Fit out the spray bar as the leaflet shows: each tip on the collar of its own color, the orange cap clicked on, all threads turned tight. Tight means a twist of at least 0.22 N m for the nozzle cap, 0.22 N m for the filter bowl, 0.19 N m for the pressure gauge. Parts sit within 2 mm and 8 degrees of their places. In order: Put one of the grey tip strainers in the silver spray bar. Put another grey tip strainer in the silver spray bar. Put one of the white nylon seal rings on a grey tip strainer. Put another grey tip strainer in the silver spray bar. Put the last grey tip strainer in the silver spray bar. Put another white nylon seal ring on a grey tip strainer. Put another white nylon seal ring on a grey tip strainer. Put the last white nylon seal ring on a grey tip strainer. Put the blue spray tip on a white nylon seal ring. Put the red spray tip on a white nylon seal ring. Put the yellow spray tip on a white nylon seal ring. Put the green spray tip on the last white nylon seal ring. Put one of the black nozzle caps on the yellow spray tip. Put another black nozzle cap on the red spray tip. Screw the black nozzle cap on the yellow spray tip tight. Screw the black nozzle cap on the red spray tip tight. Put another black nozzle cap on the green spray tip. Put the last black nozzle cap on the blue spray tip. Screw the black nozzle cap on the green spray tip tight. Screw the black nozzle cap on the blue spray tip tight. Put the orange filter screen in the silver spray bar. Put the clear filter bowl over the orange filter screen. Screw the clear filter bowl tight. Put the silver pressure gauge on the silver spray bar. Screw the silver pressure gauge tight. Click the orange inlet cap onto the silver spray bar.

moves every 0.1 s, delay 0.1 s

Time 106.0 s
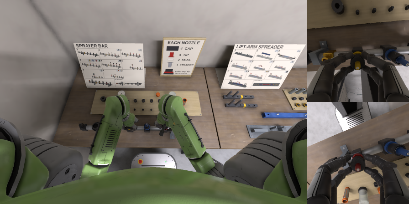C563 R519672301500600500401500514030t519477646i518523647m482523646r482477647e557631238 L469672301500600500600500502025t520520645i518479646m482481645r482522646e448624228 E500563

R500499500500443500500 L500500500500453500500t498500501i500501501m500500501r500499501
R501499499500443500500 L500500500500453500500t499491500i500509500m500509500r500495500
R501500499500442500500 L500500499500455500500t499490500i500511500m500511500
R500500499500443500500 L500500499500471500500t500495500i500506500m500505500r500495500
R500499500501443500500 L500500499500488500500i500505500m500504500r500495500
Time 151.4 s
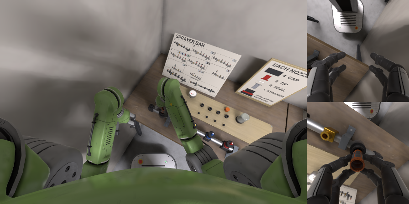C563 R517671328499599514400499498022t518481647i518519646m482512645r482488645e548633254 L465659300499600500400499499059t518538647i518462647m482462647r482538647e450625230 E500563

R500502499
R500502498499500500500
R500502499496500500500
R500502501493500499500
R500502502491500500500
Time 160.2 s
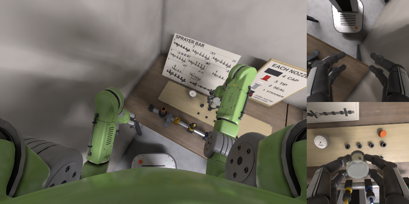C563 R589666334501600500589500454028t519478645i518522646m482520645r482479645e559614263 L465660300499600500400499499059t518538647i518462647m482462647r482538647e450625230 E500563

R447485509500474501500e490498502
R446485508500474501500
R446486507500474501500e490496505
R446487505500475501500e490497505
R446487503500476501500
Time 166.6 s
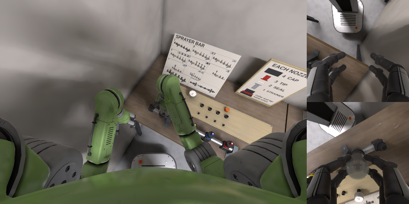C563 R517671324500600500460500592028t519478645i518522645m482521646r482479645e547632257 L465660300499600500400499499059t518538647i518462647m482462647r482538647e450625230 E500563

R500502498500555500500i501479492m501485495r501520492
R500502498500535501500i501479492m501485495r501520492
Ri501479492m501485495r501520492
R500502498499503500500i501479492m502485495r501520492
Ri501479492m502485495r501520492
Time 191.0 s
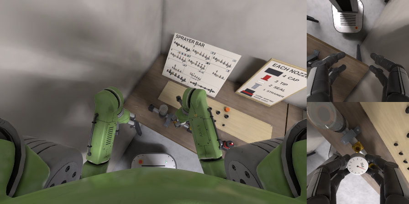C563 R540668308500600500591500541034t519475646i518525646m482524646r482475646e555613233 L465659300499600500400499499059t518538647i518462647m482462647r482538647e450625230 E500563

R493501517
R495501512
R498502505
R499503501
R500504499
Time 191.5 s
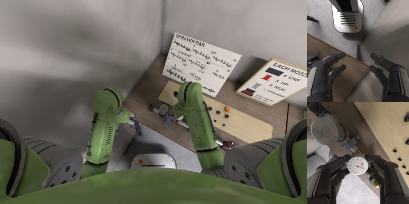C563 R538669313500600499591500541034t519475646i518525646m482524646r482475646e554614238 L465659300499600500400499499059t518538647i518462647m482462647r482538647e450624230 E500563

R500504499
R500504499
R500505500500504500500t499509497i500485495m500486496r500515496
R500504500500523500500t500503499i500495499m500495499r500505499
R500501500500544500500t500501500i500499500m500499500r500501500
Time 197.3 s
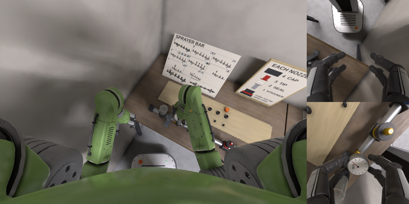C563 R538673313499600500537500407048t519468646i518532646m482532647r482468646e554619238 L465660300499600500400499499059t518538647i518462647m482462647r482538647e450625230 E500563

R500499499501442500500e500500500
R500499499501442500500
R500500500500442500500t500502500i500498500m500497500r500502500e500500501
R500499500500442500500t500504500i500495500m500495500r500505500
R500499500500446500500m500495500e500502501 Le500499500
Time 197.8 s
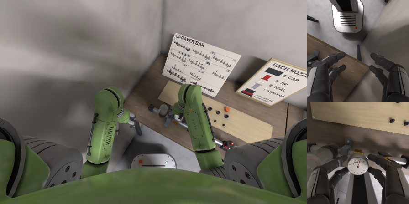C563 R538671313500600499599500488045t519469646i518531646m482530647r482469646e554617238 L465659300499600500400499499059t518538647i518462647m482462647r482538647e450624230 E500563

R500499499500465500500t500504500i500495500m500496500r500504500
R500500499500491500500i500496499m500495499r500504499
R500500500500522500500t500511498i500484496m500483495r500516496
R500500500500546500500t500518494i500474491m500473490r500526491
R500500500500557500500
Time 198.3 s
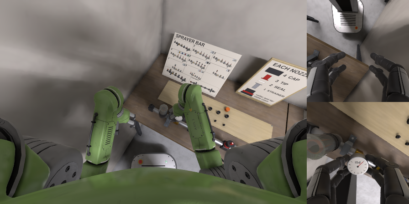C563 R538671313500600499600500496034t519474646i518525646m482525646r482475646e554618239 L465659300499600500400499499059t518538647i518462647m482462647r482538647e450624230 E500563

R500499500500558500500t499512496i500482494m500481494r500519494
R500499500500558500500t499507498i500487496m500486496r500513496
R500499500500558500500t499505498i500490497m500490497r500510497
R500499500500558500500t500504499i500493498m500492498r500508498
R500500500500558500500t500503499i500494498m500493498r500507498e500505502
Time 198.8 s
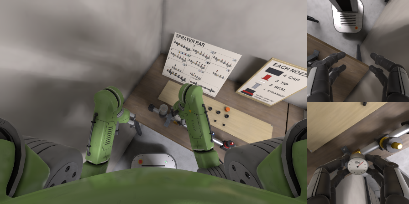C563 R538671313499600500534500406034t519474646i518525646m482525646r482475646e554625239 L465659300499600500400499499059t518538647i518462647m482462647r482538647e450624230 E500563

R500500500500558500500t500505499i500493498m500492498r500508498
R500499500500558500500i500491498m500490498r500509498
R500499500499558500500t500506498i500489497m500489497r500511497
R500500500499558500500
R500500500500558500500i500491498m500490497r500510498
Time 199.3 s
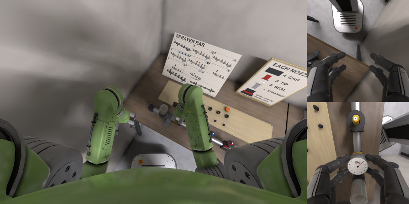C563 R538671313499600500434500425034t519475646i518525646m482525646r482475646e553630240 L465659300499600500400499499059t518538647i518462647m482462647r482538647e450624230 E500563

R500499500500558500500t499505499
R500499500500558500500e500503502
R500500500500558500500i500490497r500510497
R500500500499558500500e500500501
R500500500499558501500t500505499i500492498m500491498r500509498e500498501
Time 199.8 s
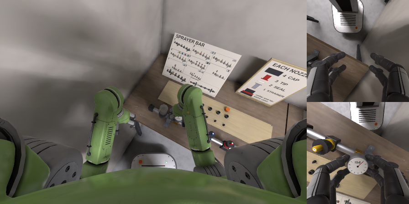C563 R538672313500600501403500523034t518474646i518525646m482525646r482475646e553633241 L465660300499600500400499499059t518538647i518462647m482462647r482538647e450624230 E500563

R501500500500558500500i500493498m500492498r500508498
R501500499500558500500t500504499e500501500
R500500499500558500500e500499499
R500500499500558500500t500503499i500495499m500494499r500505499e500498500
R500500499500558500500t500501500i500498500m500498500r500502500e500499500
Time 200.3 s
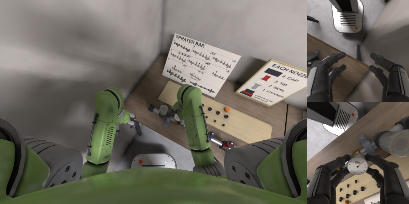C563 R538673313501600500474500596035t519474646i518525646m482525646r482474646e553633241 L465660300499600500400499499059t518538647i518462647m482462647r482538647e450625230 E500563

R500500499500554501500t500499500i500501500m500501500r500499500
R500500499500534501500t500499500i500501500m500501500r500499500
R500500500500513500500t500498500i500502500m500502500r500498500
Rt500498500i500502500m500502500r500498500
Rt500496500i500504500m500504500r500496500
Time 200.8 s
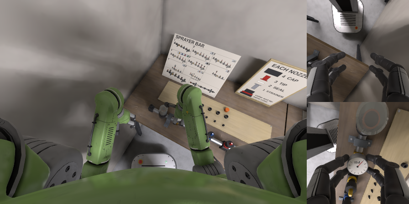C563 R538673313500600500525500597040t519472646i518527646m482527647r482472646e553634242 L465661300499600500400499499059t518538647i518462647m482462647r482538647e450625230 E500563

R500499499r500496500
Rt500498500m500503500r500497500
R500500499500485500500i500502500m500502500
R500500499500462500500t500499500m500502500
R500500499500447500500r500499500
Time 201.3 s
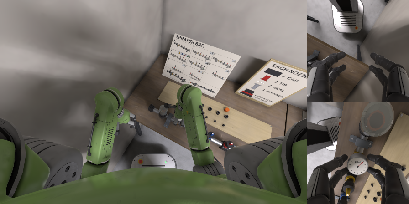C563 R538673313501600500499500600046t519468646i518531646m482531647r482468646e553633241 L465661300499600500400499499059t518538647i518462647m482462647r482538647e450625230 E500563

R500499500501442500500i500501500
R500499500501442500500
R500500499500442500500
R500500499500442500500
R500500500500442500500
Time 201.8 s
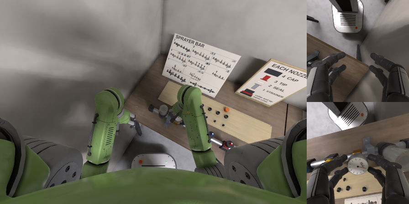C563 R538673313500600501417500556048t519468646i518532646m482532647r482468646e554630240 L465660300499600500400499499059t518538647i518462647m482462647r482538647e450625230 E500563

R500499500500442500500
R500499499500442500500
R500500499500442500500
R500500499501443500500
R500500500501443500500
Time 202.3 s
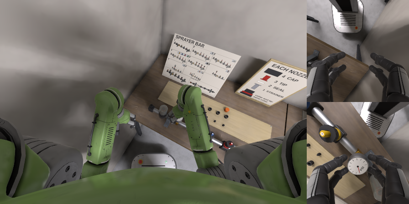C563 R538673313499600500416500445048t519468646i518532646m482532647r482468646e554625239 L465661300499600500400499499059t518538647i518462647m482462647r482538647e450625230 E500563

R500499500500442500500
R500499499500442500500
R501500499501442500500
R501500500501442500500
R500499500500442500500e500496500
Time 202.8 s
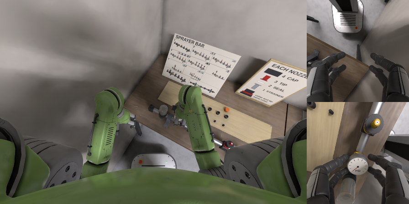C563 R538673313499600500508500400048t519468646i518532646m482532647r482468646e554620238 L465660300499600500400499499059t518538647i518462647m482462647r482538647e450625230 E500563

R500499499500442500500
R500500499501442500500e500500500
R500500499501442500500
R500500499500443500500m500499500e500501501
R500499500500442500500t500504500i500496500m500495500r500505500
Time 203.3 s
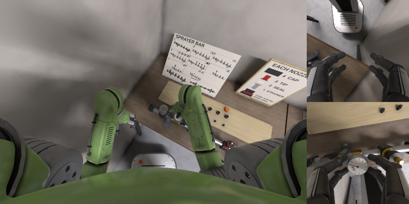C563 R538672313499600499591500460048t519468646i518532646m482532647r482468646e554619238 L465660300499600500400499499059t518538647i518462647m482462647r482538647e450625230 E500563

R500499500500442500500e500500501
R500500499500457500500t500504500i500496500m500495500
R500500500501480500500t499500500i500499500m500498500r500501500
R500500500500510500500t500508498i500488497m500488496r500512497
R500500500500538500500t500502500i500498500m500499500r500502500
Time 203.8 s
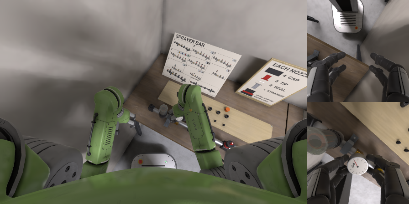C563 R538672313500600499599500511038t518472646i518527646m482526646r482473646e554618238 L465659300499600500400499499059t518538647i518462647m482462647r482538647e450624230 E500563

R500499500500553500500t500506499i500492498m500490498r500509498
R500499500500558500500t500511497i500483495m500481494r500518495
R500500500500558500500t500516495i500477492m500475491r500524492
R500500500500558500500t500513496i500481494m500479493r500520493
R500499500500558500500t500510497i500485496m500483495r500516495
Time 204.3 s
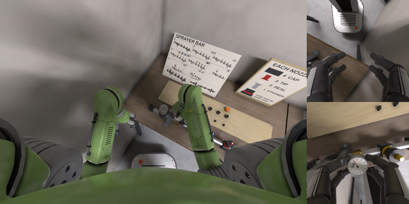C563 R538672313499600500560500420033t519475646i518524646m482525646r482475646e554624239 L465659300499600500400499499059t518538647i518462647m482462647r482538647e450624230 E500563

R500499500500558500500t499507498i500488497m500486496r500513496
R500500500500558500500t499505499i500491498m500489497r500510497
R500500500500558500500t499504499i500492498m500490498r500508498
R500500500499558500500t500504499i500493498m500491498r500507498
R500500500499558500500t500503499i500494499m500492498r500507498
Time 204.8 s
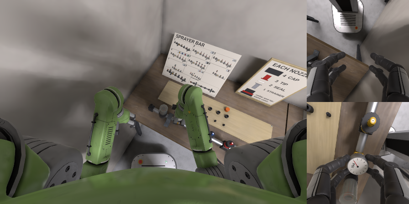C563 R538672313499600500459500409035t518474646i518525646m482525646r482475646e554629240 L465659300499600500400499499059t518538647i518462647m482462647r482538647e450624230 E500563

R500500500500558500500i500495499r500506498
R500500500500558500500r500507498
R500500500500558500500t500504499i500493498m500491497e500504502
R500500500500558500500t500505499i500492498m500490497r500509498
R501500500500558500500i500491498m500489497r500510498e500501500
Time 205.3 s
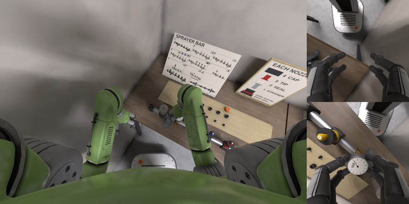C563 R538672313500600501400500493035t519474646i518525646m482525646r482474646e553633241 L465659300499600500400499499059t518538647i518462647m482462647r482538647e450624230 E500563

R501500500500558501500t500506498r500510497e500499500
R500500499500558501500e500498500
R500500499500558500500e500500500
R500500500500558500500e500500501
R500499499500557500500e500499500
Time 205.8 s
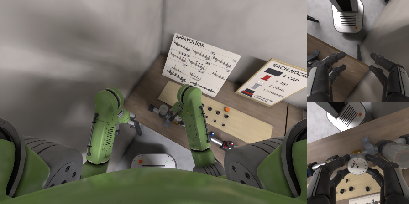C563 R538673313500600500446500584035t519474646i518525646m482525646r482474646e553633241 L465660300499600500400499499059t518538647i518462647m482462647r482538647e450625230 E500563

R500499499500558500500t500503500i500496499m500495499r500505499e500498500
R500500499500558500500t499500500i500501500m500501500r500501500
R500500499500543500500t500499500r500499500
R500500499500520500500t500498500i500502500m500502500r500498500e500500500 Le500501500
Rt500498500i500502500m500502500r500498500
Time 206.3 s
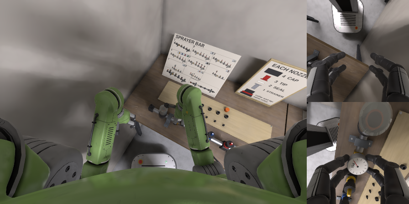C563 R538673313501600500525500597038t519472646i518527646m482527646r482473646e553634241 L465660300499600500400499499059t518538647i518462647m482462647r482538647e450625230 E500563

Rt500497500i500503500m500503500r500497500
Rt500498500i500503500m500503500r500497500
R500499500
R500499500500485500500t500499500i500503500m500503500r500498500
R500500499500462500500t500498500r500498500
R500500499500447501500
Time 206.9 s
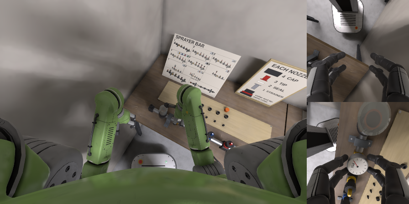C563 R538673313501600500509500600045t519469646i518531646m482531646r482469646e553633241 L465661300499600500400499499059t518538647i518462647m482462647r482538647e450626230 E500563

R500499499500442500500
R500499500501442500500
R500500500500442500500
R500500499500442500500
R500500499500442500500
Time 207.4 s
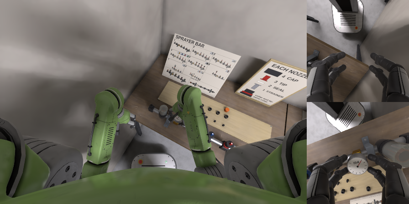C563 R538673313500600500417500556048t519468646i518532646m482532646r482468646e554629240 L465661300499600500400499499059t518538647i518462647m482462647r482538647e450626230 E500563

R500500500500443500500
R500499499500443500500
R501499499501442500500
R500500500501442500500
R500500500500443500500
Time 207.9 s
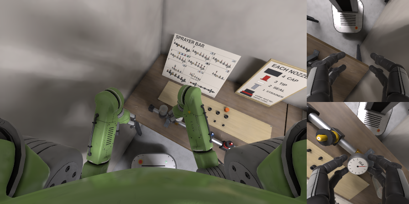C563 R538674313499600501411500454048t519468646i518532646m482532646r482468646e554625238 L465661300499600500400499499059t518538647i518462647m482462647r482538647e450626230 E500563

R500500499500442500500
R500499499500442500500
R500499499501442500500
R500500500501443500500
R501500500500443500500
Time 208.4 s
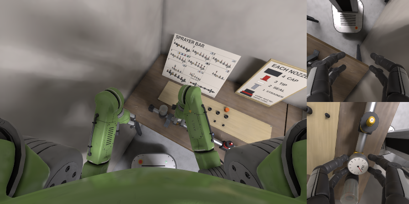C563 R538673313499600500498500400048t519468646i518532646m482532646r482468646e554620238 L465661300499600500400499499059t518538647i518462647m482462647r482538647e450626230 E500563

R500499499500442500500e500500501
R500499499501441500500
R500500499501442500500e500501500
R500500500500443500500
R500500500500442500500t500504500i500496500m500495500r500504500e500499501
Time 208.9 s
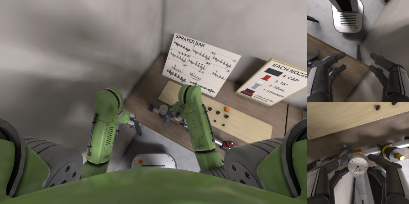C563 R538672313499600500587500450048t519468646i518532646m482532646r482468646e554618238 L465660300499600500400499499059t518538647i518462647m482462647r482538647e450625230 E500563

R500499500500442500500e500501500
R500499500500457500500i500496500r500504500
R500500500500480500500t499500500i500499500m500499500r500501500
R500500499500510500500t500508498i500488497m500488497r500512497
R500500499500538500500t500517495i500476492m500475491r500525492
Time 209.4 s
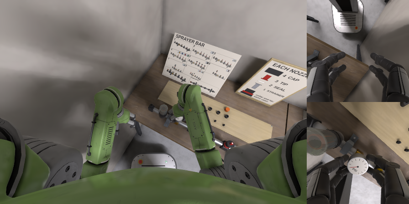C563 R538672313500600499599500517040t518472646i518528646m482528646r482472646e554618238 L465659300499600500400499499059t518538647i518462647m482462647r482538647e450624230 E500563

R500500500500554500500t500525491i500465485m500464484r500536485
R500499500500558500500t500517495i500474491m500473490r500526491
R500499500500558500500t499514496i500479493m500477492r500522493
R500499500500558500500t499511497i500483495m500481494r500518495
R500499500500558500500t499509498i500486496m500485496r500514496
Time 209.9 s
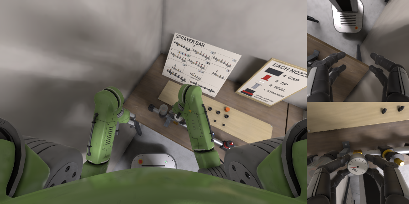C563 R538672313499600500569500427033t519475646i518524645m482525646r482475646e554624239 L465659300499600500400499499059t518538647i518462647m482462647r482538647e450624230 E500563

R500500500500558500500t500507498i500488497m500487497r500512497
R500500500499558500500t500506498i500490497m500489497r500510497
R500500500499558500500t500505499i500492498m500491498r500508498
R500500500500558500500t499504499i500493498m500492498r500507498e500505501
R500500500500558500500
